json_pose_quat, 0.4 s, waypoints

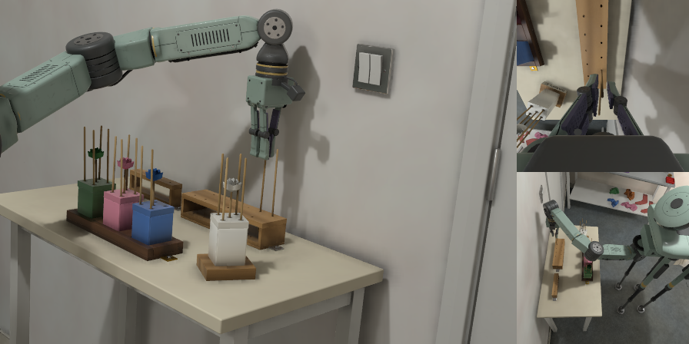R 811 -128 187, 0 1 -100, 100 2 0, 14. Base. Camera -317 -1263 520, 68 69 -23, 72 -68 8
{"arm": {"position": [0.811, -0.128, 0.187], "rotation": [0.001, -0.702, -0.712, -0.003], "gripper": 0.014}, "base": [0.000, 0.000, 0.000]}

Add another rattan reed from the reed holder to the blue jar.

{"arm": {"position": [0.811, -0.128, 0.182], "rotation": [0.000, -0.702, -0.713, -0.002], "gripper": 0.000}}
